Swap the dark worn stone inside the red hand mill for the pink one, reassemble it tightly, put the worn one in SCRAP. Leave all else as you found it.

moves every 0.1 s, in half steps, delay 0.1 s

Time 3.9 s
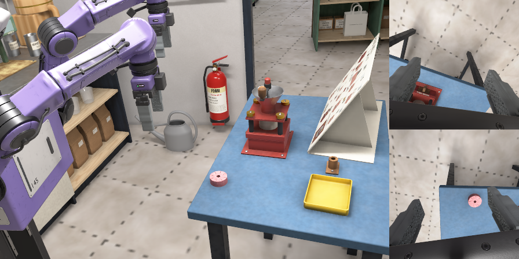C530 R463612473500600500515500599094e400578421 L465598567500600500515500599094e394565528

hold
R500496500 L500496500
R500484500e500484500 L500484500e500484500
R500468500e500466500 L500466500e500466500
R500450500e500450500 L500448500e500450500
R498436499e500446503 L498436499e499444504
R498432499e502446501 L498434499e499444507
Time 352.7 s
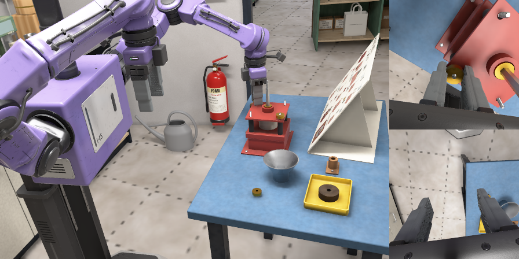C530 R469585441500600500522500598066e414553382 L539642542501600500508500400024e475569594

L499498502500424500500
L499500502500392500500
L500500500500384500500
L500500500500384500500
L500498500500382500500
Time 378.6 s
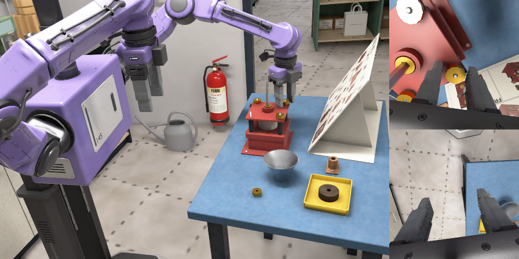C530 R469585441500600500522500597066e414553382 L560641534500600500584500555036e485562562

L500500500499364502500
L500500500500364500500
L498500499500362500500
L498500499500362500500
L497500500500362500500
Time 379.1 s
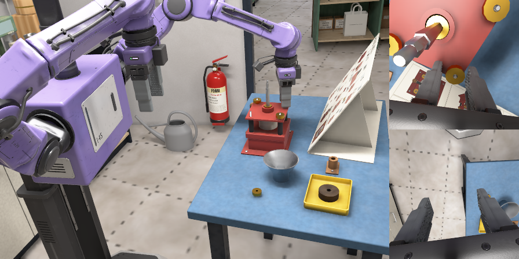C530 R469585441500600500522500597066e414553382 L560641534500600500496500600036e483559554

L500500500500364500500
L500500500500364500500
L500498500500364500500
L500498500500370500500
L500500500500408500500
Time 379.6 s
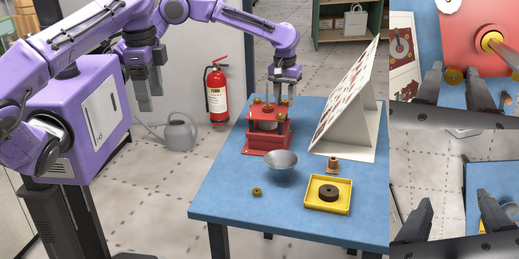C530 R469585441500600500522500597066e414553382 L560641534500600499412501548036e482557544

hold
hold
hold
hold
hold
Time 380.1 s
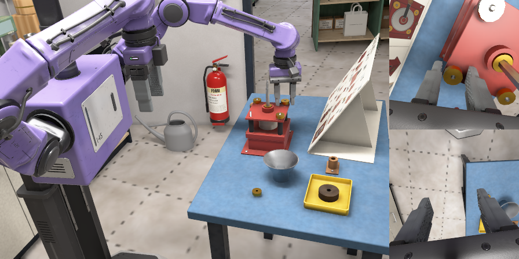C530 R469585441500600500522500597066e414553382 L560641534501600499400501509036e481557541

L500498500
L500498500500524500464
L500500500500568500500
L500500500500608500500
L499500502500632500500e507502546
L499500502500638500500
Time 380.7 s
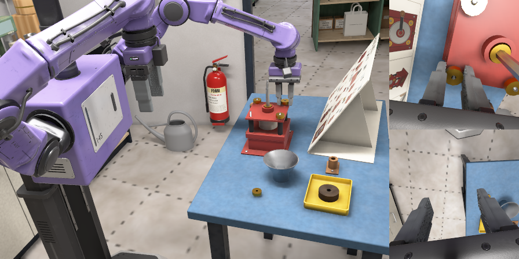C530 R469585441500600500522500597066e414553382 L560641534501600499408501540025e481557544

L500500500500638500500
L500500500500636500500
L501500498500636500500
L501500498500638500500
L501500498500638500500
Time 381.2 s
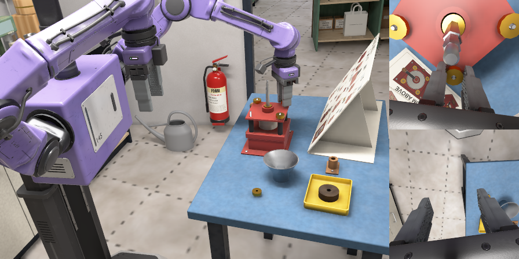C530 R469585441500600500522500598066e414553382 L560641534500600500487500599025e483558553

L503500497500638500500
L501500496500636500500e512522545
L501500496500636500500
L500500494499636502500
L500500494499638502500
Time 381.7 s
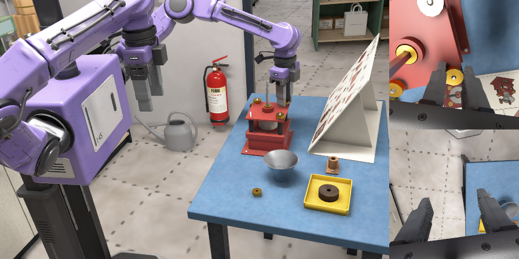C530 R469585441500600500522500598066e414553382 L560641535500600501579500562025e485562562

L500500494499638502500
L498500493499638502500
L498500493499638502500
L497500492499638502500e508532533
L497500492499638502500
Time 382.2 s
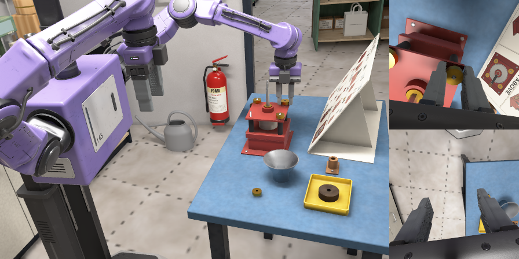C530 R469585441500600500522500597066e414553382 L560641535500600501593500464025e487567569

L497500495499636502500
L497500495499636502500
L497500495499638502500
L495500496499638502500
L497500497499638502500
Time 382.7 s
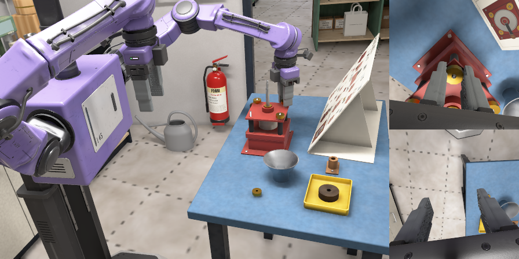C530 R469585441500600500522500597066e414553382 L560641534501600501517501401024e488573575

L497500497499638502500e507534519
L497498497499612502500
L497498497499568502500
L497498497500528500500
hold
